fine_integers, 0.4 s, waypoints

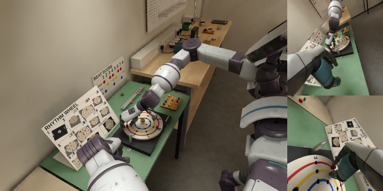R 748 67 81, 31 -17 -93, 69 72 10, 12, tips 21 35 154, 23 81 155, 9 54 89. L 597 388 215, 1 0 -100, -42 91 0, 42, tips 22 -27 153, 34 -89 154, 9 -89 154. Base. Camera 246 748 923, 39 -70 -60, -89 -46 -4
74848,6730,8079,10547,25695,-548,1247,2124,3480,15352,2296,8111,15490,859,5422,8944,59748,38758,21491,-6645,30571,-13,4226,2160,-2659,15282,3356,-8913,15425,853,-8938,15423,0,0,0

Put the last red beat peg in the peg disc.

74488,5997,11228,10545,25694,-542,1202,2130,3551,15366,2271,8065,15484,860,5391,9270,59754,38756,21482,-6645,30573,-12,4226,2170,-2650,15284,3352,-8908,15427,851,-8997,15435,4,-11,-2
